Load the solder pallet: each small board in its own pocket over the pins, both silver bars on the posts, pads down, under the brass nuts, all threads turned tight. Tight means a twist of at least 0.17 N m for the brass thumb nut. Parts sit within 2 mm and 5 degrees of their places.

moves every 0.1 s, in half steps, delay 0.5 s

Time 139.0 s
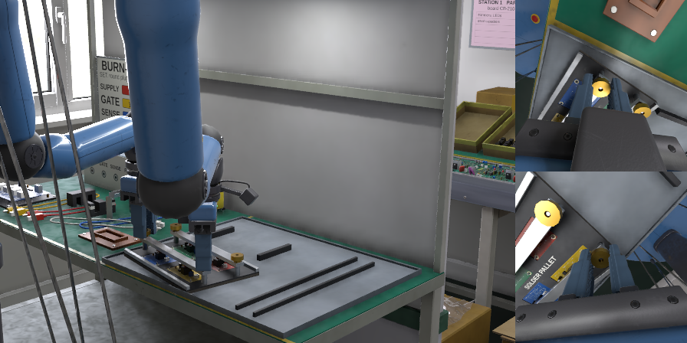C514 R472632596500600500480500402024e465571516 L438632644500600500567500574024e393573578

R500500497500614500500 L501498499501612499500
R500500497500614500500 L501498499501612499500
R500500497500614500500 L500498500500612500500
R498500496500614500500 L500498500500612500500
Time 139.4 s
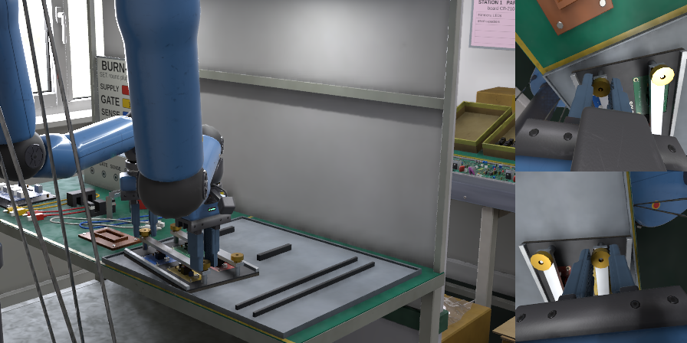C514 R472632596500600500413500451024e465571516 L438633644500600499600500498024e393573578

R498500496500612500500 L500498500501612499500
R497500497499612501500 L500498500501612499500
R497500497499614501500 L500498500501612499500
R497500497500614500500 L500498500501612499500
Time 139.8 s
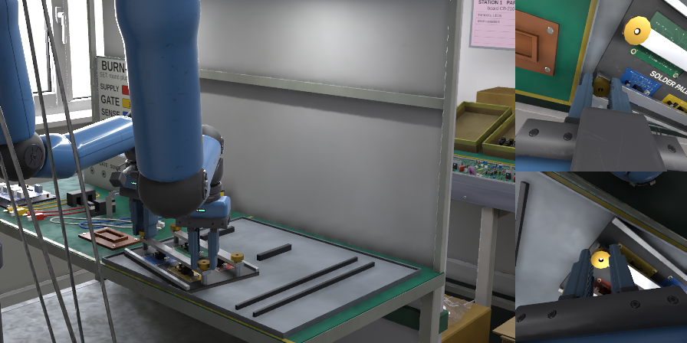C514 R472632596500600500406500534024e465571516 L439633644500600500564500423024e393573578

R497500497500612500500 L501498499501612499500
R499500499500614500500 L501498499503612500500
R499500499500614500500 L500498500501612499500
R499500499500614500500 L500498500501612499500
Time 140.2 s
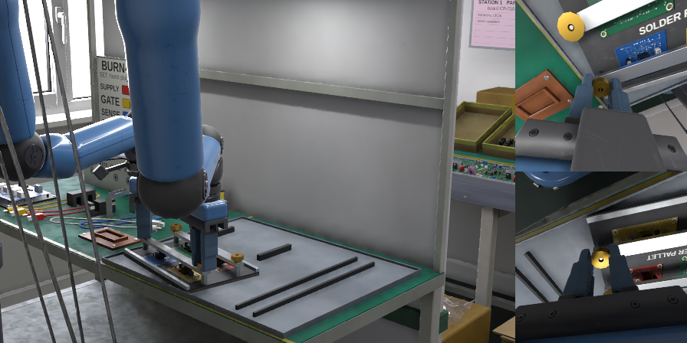C514 R472632596500600500464500593024e465571516 L439633644500600499484500401024e393573578

R499500499500612500500 L500498500501612499500
R499500499500604500510 L500498500501604499510
R499500499500564500500 L500498500500564500500
R499500499500522500500 L500498500500522500500
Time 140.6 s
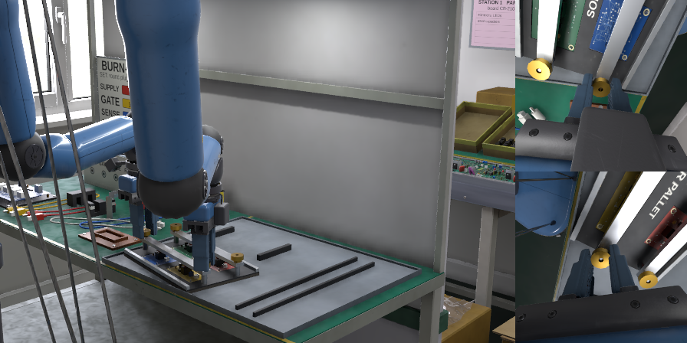C514 R472632596500600500547500588024e465571516 L439633644500600500415500448024e393573578

hold
R500500500500492500500 L500500497500492500500
R500500500500452500500 L501500499500452500500
R500498500500410500500 L500500500500410500500
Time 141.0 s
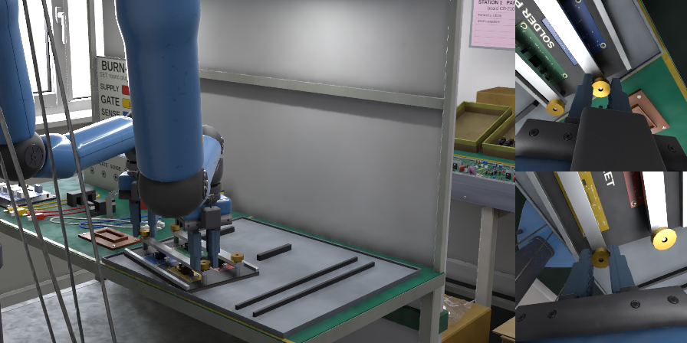C514 R472632596500600500596500529026e465571516 L439633644500600500403500523024e393573578

R500498500500392500500 L500500500500392500500
R500500500500388500500 L499500499500388500500
R500500500500388500500 L499500499500388500500
R500500500500388500500 L500500500500388500500
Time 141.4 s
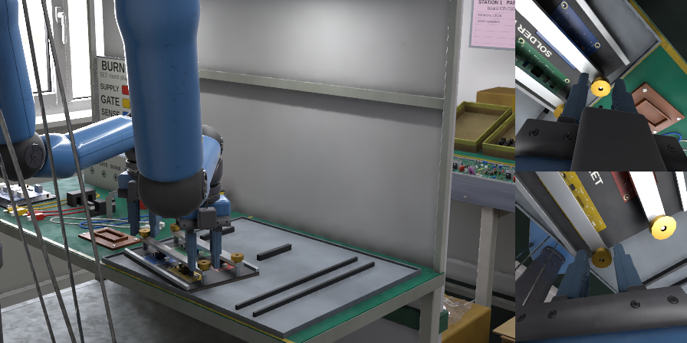C514 R472633595500600499595500532034e465571516 L439632644500600500402500520034e393573578

R500500500500388500500 L500498500500388500500
R500500500499388501500 L500498500500388500500
R500498500499388501500 L500500500500388500500
R500498500500388500500 L500500500499388499500
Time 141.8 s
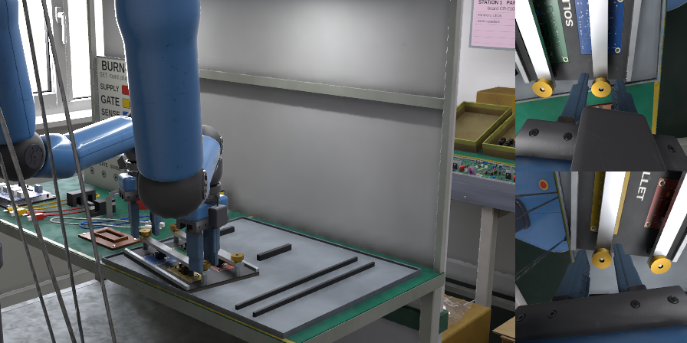C514 R472633596500600500542500591034e465571516 L439633644500600500418500442034e393573578

R500500500500388500500 L500500500499388499500
R500500500500388500500 L500500500499388501500
R500500500500388500500 L500500500499388501500
R500500497500388500500 L500498500500388500500
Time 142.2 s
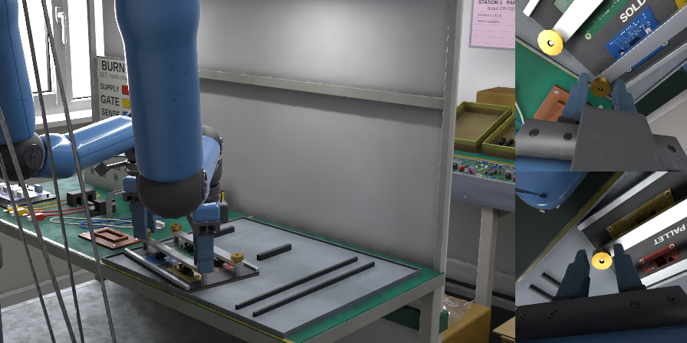C514 R472633596500600500458500591034e465571516 L439632644500600500490500400034e393573578

R499500499500388500500 L500498500500388500500
R500498500500388500500 L499500499500388500500
R500498500500388500500 L499500499500388500500
R500500500500388500500 L500500500500390500500
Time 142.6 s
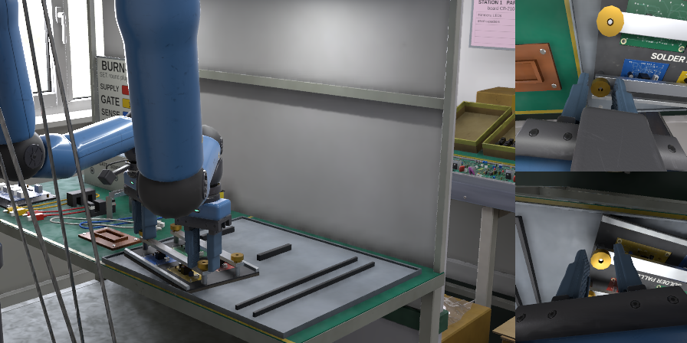C514 R472633596500600500404500528034e465571516 L439633644500600500569500428034e393573578

R500500500500388500500 L500498500500388500500
R500498500500388500500 L500498500500388500500
R500498500500388500500 L500500500500388500500
R500500500500396500485 L501500499500396500485
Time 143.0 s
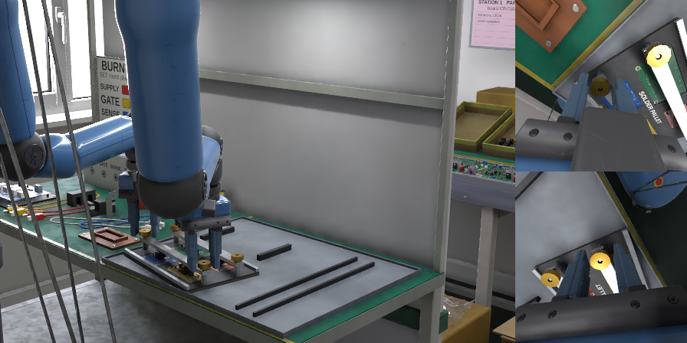C514 R472633595500600500416500446034e465571516 L438633644500600500600500505034e393573578

R500500500500436500500 L501500499500436500500
L500500500500478500500
hold
R500500497499500499500
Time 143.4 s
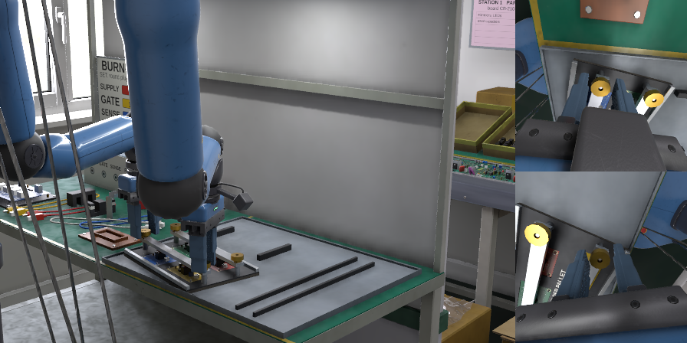C514 R472633595500600500486500401034e465571516 L439632644500600500562500578034e393573578

hold
R501500499500500500494
L500498500500500500494
hold
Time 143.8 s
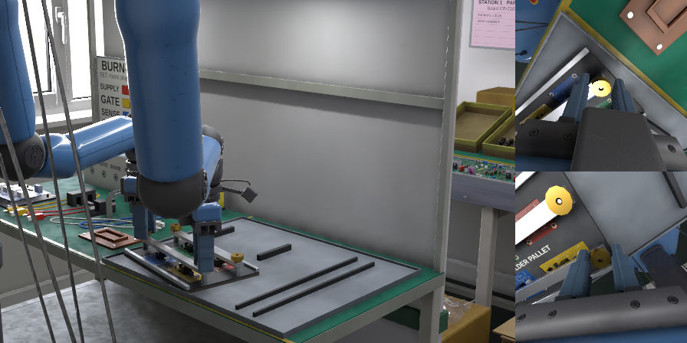C514 R472633596500600500525500403024e465571516 L439633644500600500527500596024e393573578

hold
R501500499500548500500 L500498500500548500500
R500500497500596500500 L500498500501596499500
R500500497500612500500 L500498500501610499500
R500500497500612500500 L500498500500610500500
R500500497500612500500 L500498500500612500500
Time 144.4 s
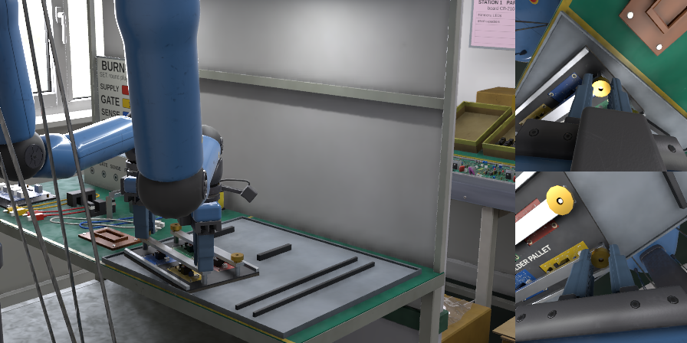C514 R472633596500600500525500403024e465571516 L439633644500600500527500596024e393573578

R500500497500614500500 L500500500501612499500
R500500497500614500500 L500500500501612499500
R500500497500614500500 L500500500501612499500
R500500497500614500500 L500500500500612500500
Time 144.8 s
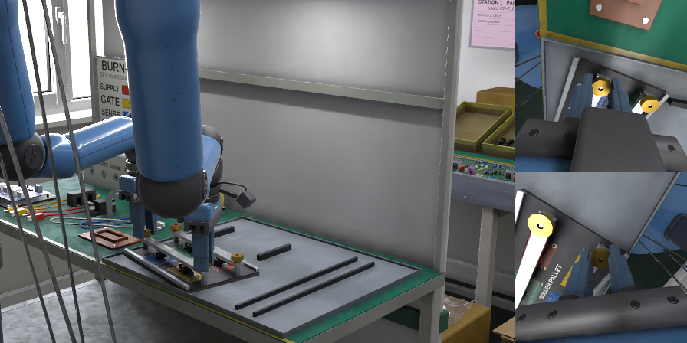C514 R472633596500600500450500413024e465571516 L439633643500600500587500550024e393573578

R498500496500614500500 L500500500500612500500
R498500496500614500500 L501500501501612499500
R498500496499612501500 L501500501501612499500
R498500496499612501500 L500500500500612500500
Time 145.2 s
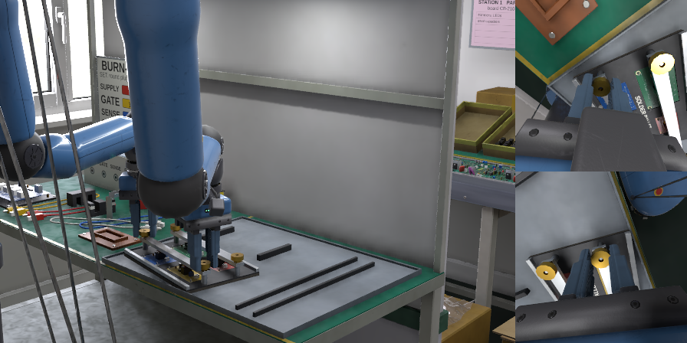C514 R472633596500600500404500470024e465571516 L439633643500600500597500477024e393573578

R497500497499614501500 L500500500500612500500
R497500497499614501500 L501500499500612500500
R497500497500614500500 L501500499500612500500
R497500497500614500500 L501500499501612499500
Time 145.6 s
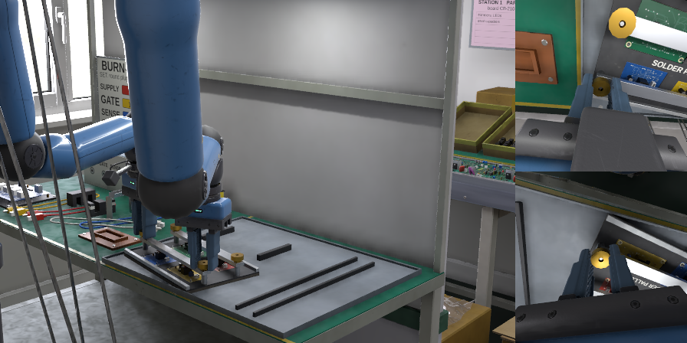C514 R472633596501600501415500553024e465571516 L438633644500600500546500411024e393573578

R497500497500612500500 L501500499501612499500
R497500497501612501500 L501500499500612500500
R499500499501614501500 L501500499500612500500
R499500499500614500500 L501500499500612500500
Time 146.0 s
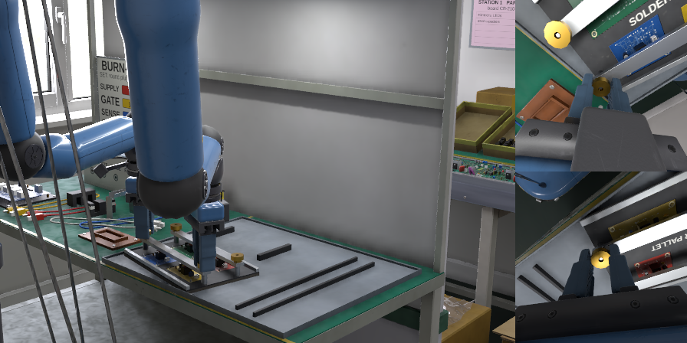C514 R472633596500600500485500599024e465571516 L438633644500600500463500407024e393573578

R497500500500606500510 L501500499500604500510
R497500500500564500500 L500500497500566500500
R499500499500522500500
hold
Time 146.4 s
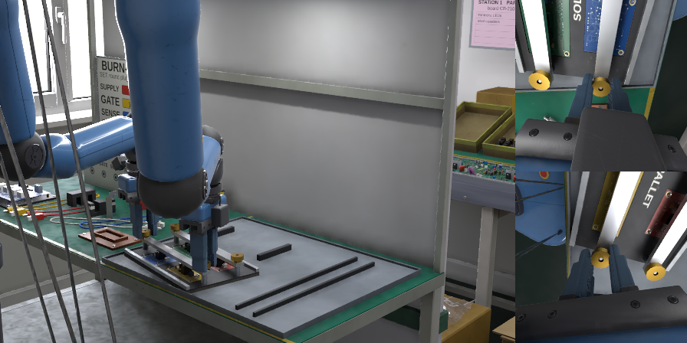C514 R472633596500600500564500577024e465571516 L439633644500600500406500467024e393573578

R500500500
L500498500
R500500500500492500500 L500498500500492500500
R500500500500452500500 L500500500500452500500
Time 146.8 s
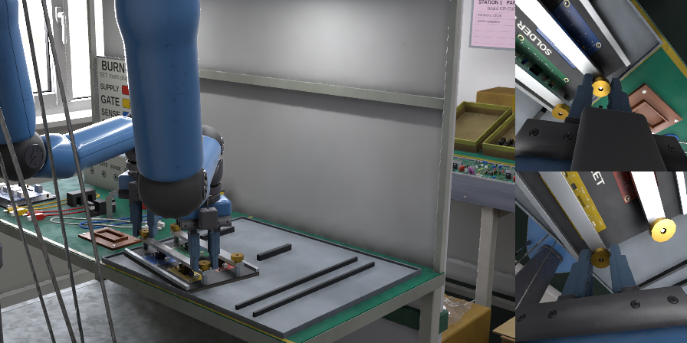C514 R472633596500600500597500525034e465571516 L439633644500600500404500527024e393573578

R500500500500410500500 L500500500500410500500
R500498500500392500500 L500500500500392500500
R500498500500388500500 L500500500500388500500
R499500499500388500500 L500500500500388500500
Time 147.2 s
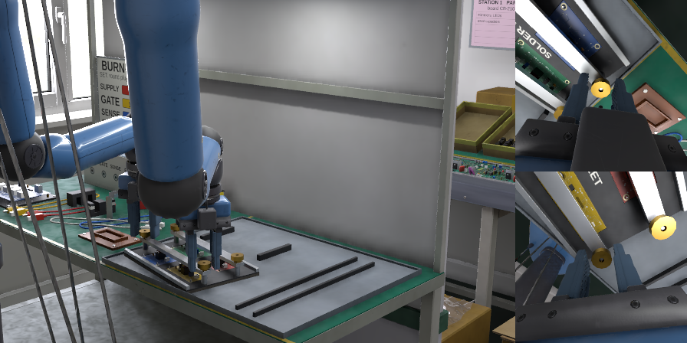C514 R472633595500600500597500526034e465571516 L439633643500600500403500526034e393573578

R499500499500388500500 L500498500500388500500
R500500500499388501500 L500498500500388500500
R501500501499388501500 L500500500500388500500
R500498500500388500500 L500500500500388500500
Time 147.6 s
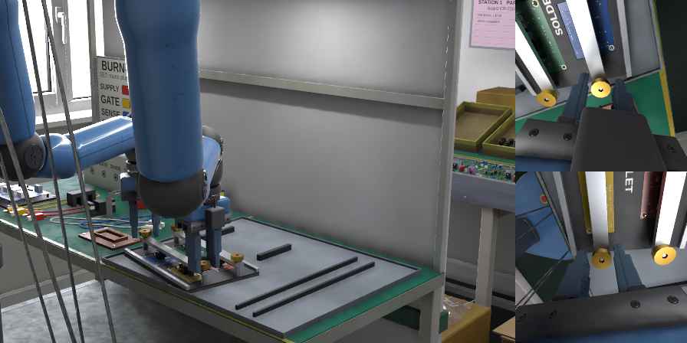C514 R472633596500600500560500580034e465571516 L439633644500600500408500461034e393573578

R500498500500388500500 L500500500500390500500
R500500500500388500500 L499500499500390500500
R500500500500388500500 L499500499499388499500
R500500497500388500500 L500498500499386499500
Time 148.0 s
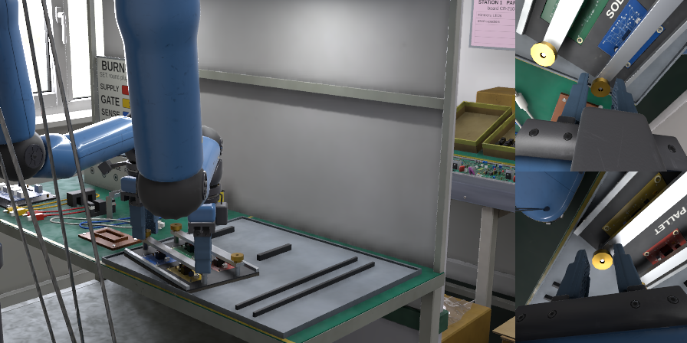C514 R472633595500600500478500598034e465571516 L439633644500600500470500405034e393573578

R499500499500388500500 L500498500500388500500
R500500500500388500500 L500500500500388500500
R500498500500388500500 L500500500500388500500
R500498500500390500500 L500500500500388500500
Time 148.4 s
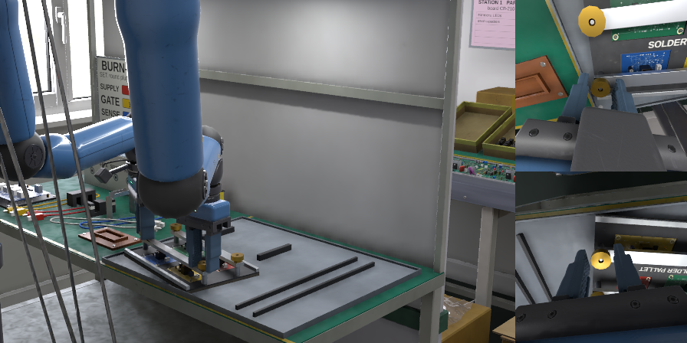C514 R472633596500600500412500548034e465571516 L439633643500600500552500414034e393573578

R500500500500388500500 L500500500500388500500
R500500500500388500500 L500500500499388499500
R500500500500388500500 L500498500499388499500
R500500500500388500500 L500498500500388500500
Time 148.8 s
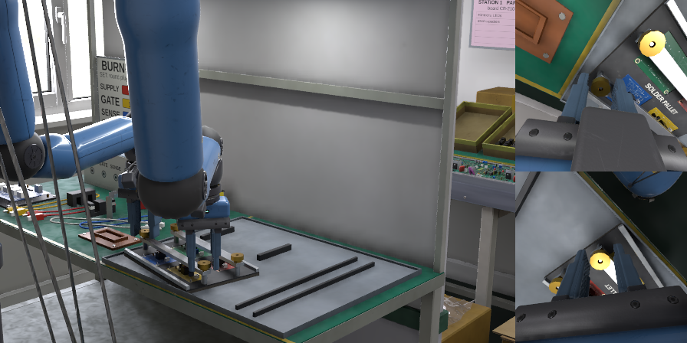C514 R472633595500600500406500465034e465571516 L439633644500600500599500483034e393573578

R500500500500396500485 L500500500500396500485
R500500500500436500500 L500500500500436500500
R500498500500478500500 L499500499500478500500
hold
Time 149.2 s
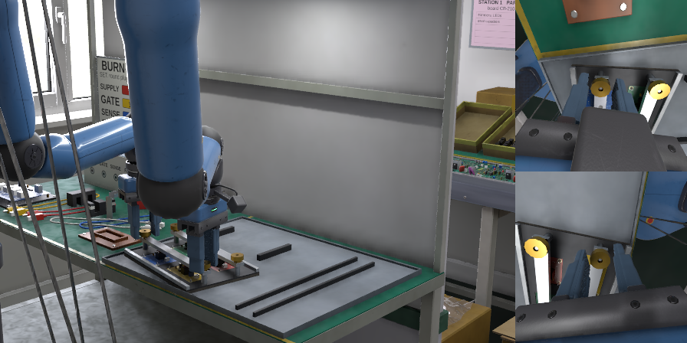C514 R472633595500600500465500406034e465571516 L439633644501600500577500564034e393573578

hold
hold
L500500500500500500494
R500500497500500500494
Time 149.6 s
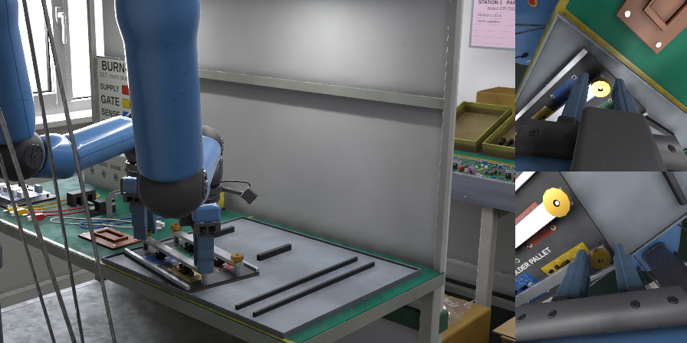C514 R472633596500600500525500403034e465571516 L439633644500600500527500596025e393573578

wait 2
R499500499500548500500 L500500500500548500500
R499500499500596500500 L500500500500596500500
R500500497500610500500 L500500500500610500500
R500500497500612500500 L500500500500612500500
R500500497500612500500 L500500500500612500500
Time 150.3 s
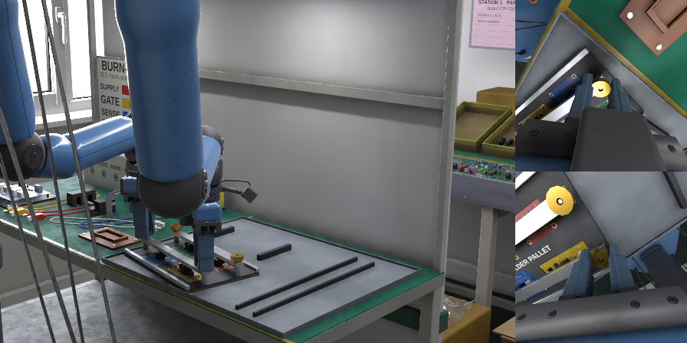C514 R472633596500600500525500403024e465571516 L439633644500600500527500596024e393573578

R500500497499612499500 L500500500500612500500
R500500497499614499500 L500500500500612500500
R500500497500614500500 L500500500501612499500
R500500497500612500500 L500500500501612499500
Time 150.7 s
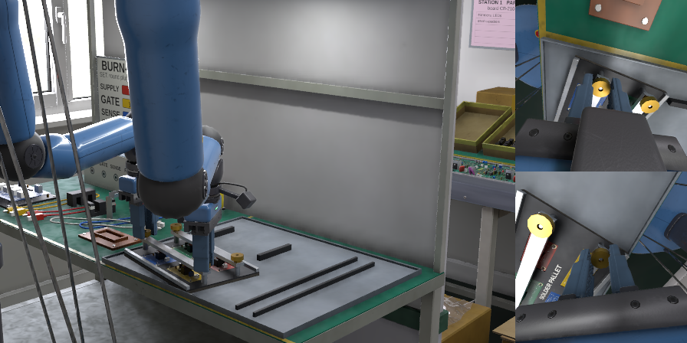C514 R472633596500600500450500414024e465571516 L439633644500600500587500549024e393573578

R500500497500612500500 L500500500501612499500
R498500496500614500500 L500500500500612500500
R498500496500614500500 L500500500500612500500
R498500496499612501500 L500500500501612499500
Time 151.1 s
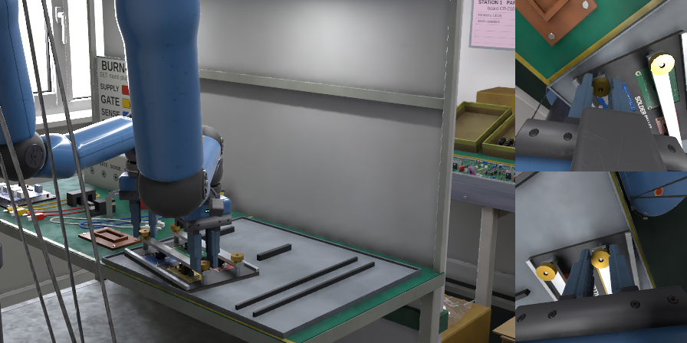C514 R472633596500600500404500471024e465571516 L439633644500600500597500477024e393573578

R497500497499612501500 L500500500501612499500
R497502497500612500500 L500500500501612499500
R497502497500608500500 L500500500501610499500
R497500497500588500500 L500500500501588499500
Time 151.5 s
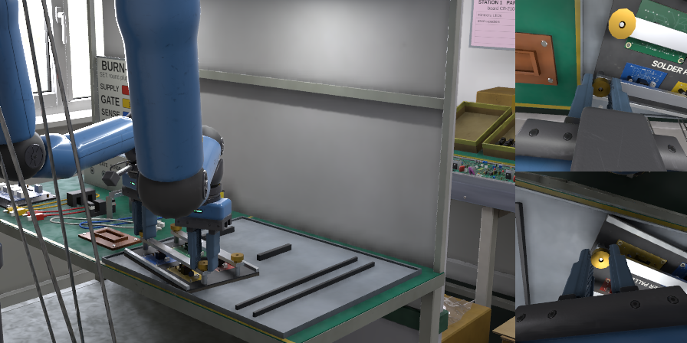C514 R472633596500600500416500554024e465571516 L439633644500600500546500411024e393573578

R497500497500568500500 L500500500501566499500
R499500499500558500500 L500500500501558499500
R499500499500552500500 L500500500501552499500
R499500499500532500500 L500500500501532499500
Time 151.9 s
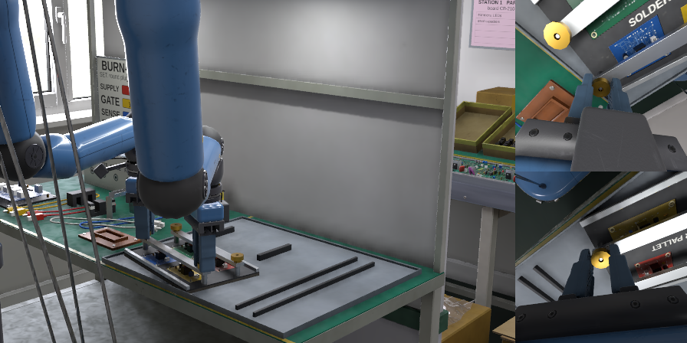C514 R472633596500600500485500599024e465571516 L439633644500600499463500407024e393573578

hold
hold
hold
hold
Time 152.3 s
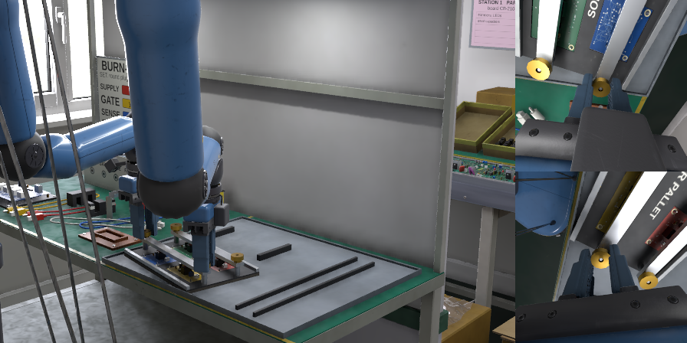C514 R472633596500600500536500593024e465571516 L439633644500600499422500438024e393573578

hold
L500502500
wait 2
R499500499500518500500 L500502500500518500500
R499500499500536500500 L500502500500536500500
R499500499500544500500 L499502499500544500500
R499500499500542500500 L499502499500542500500
R499500499500526500500 L499502499500528500500
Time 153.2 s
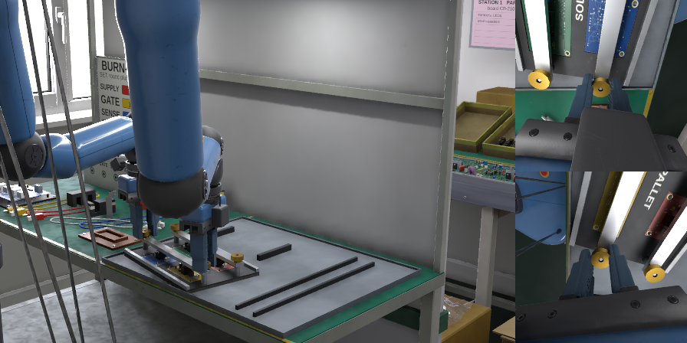C514 R472633596501600500544500590024e465571516 L439633644500600500417500445024e393573578

hold
hold
R499500499500502500511 L500502497500502500511
hold
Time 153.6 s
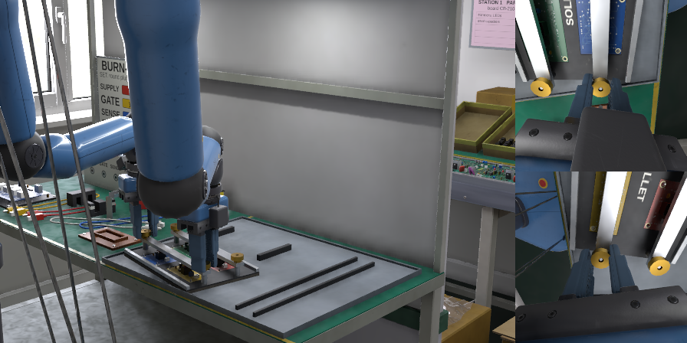C514 R472633596500600500565500576025e465571516 L439633644500600500406500466024e393573578

hold
hold
L500498500
hold
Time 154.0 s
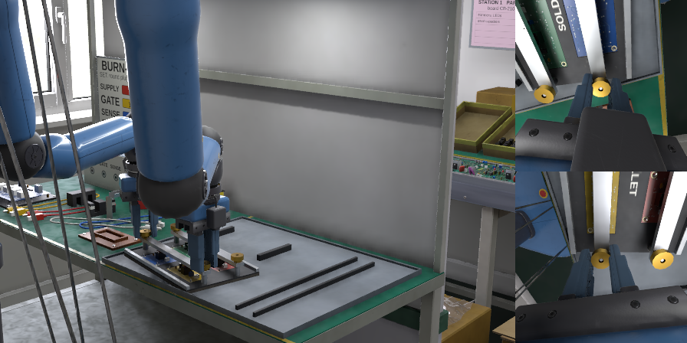C514 R472633596501600500570500572024e465571516 L439633644500600500404500473024e393573578

R501496499 L499494501
R504476496506502500500 L497476503505498497500
R505456491511502499500 L495454506511496494500
R507446490527502497500 L489446509522494487500
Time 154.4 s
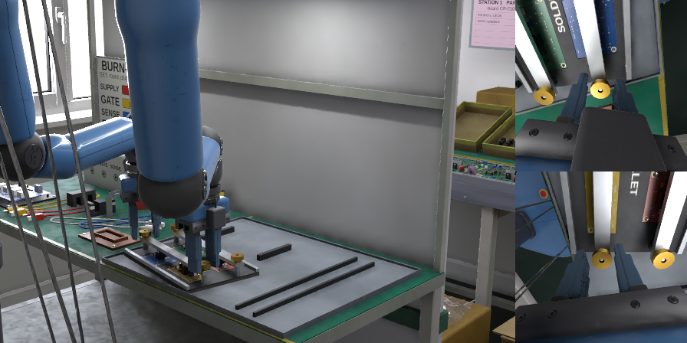C514 R472633595500600500570500571036e465571516 L439633643500600500403500474035e393573578

R509448487541502496500 L484446515536490481500
R511448485545502495500 L480448517540490477500
R509450487545502495500 L478450518538490475500
R509454487535502497500 L478456518530492481500
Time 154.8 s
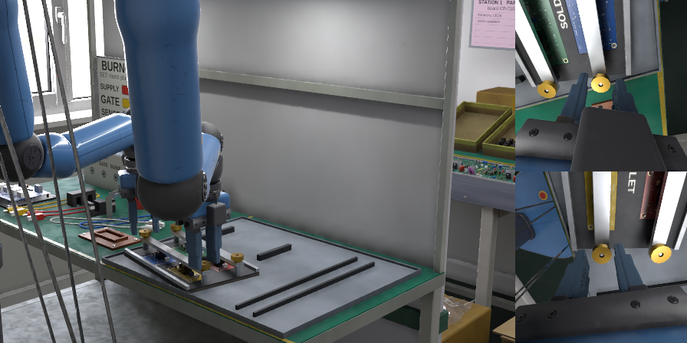C514 R473628595501600504571497570036e465572512 L438628644503600504404504473035e392574576

R509460490521502497500 L481462515519496488500
R507476495510500498500 L489478509508498494500
hold
hold
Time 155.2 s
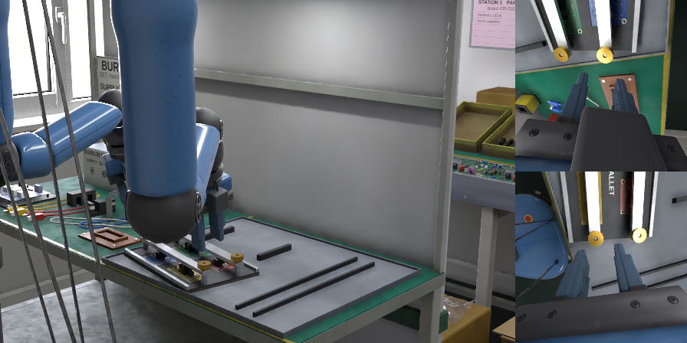C514 R475616592504593536571472564036e464574493 L434616648518593531409528470035e383573562

hold
hold
hold
hold
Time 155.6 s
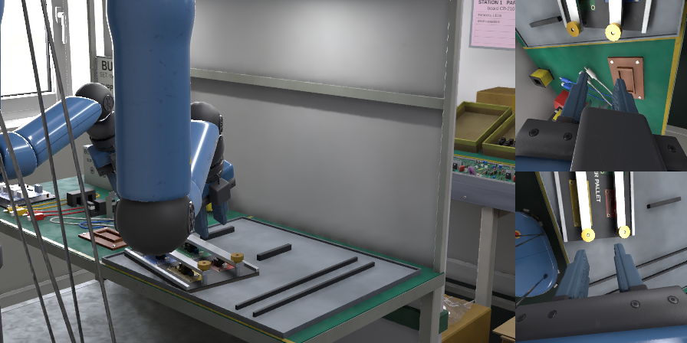C514 R476611590506589545571465561036e463574486 L431611650522589540411535471035e381573558

hold
hold
hold
hold
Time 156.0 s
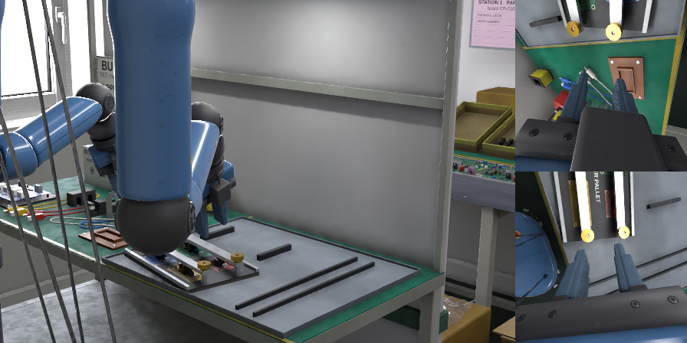C514 R476611590506589545571465561036e463574486 L431611650522589540411535471035e381573558

hold
hold
hold
hold
